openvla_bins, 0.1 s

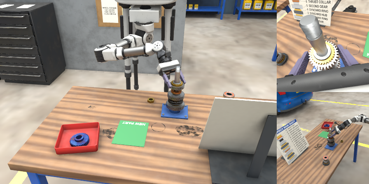R 192 -42 1120, 37 87 -34, -90 24 -36, 74. Base. Camera 726, -2 -85 -52

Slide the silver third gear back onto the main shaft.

128 131 131 128 128 128 147 128 128 128
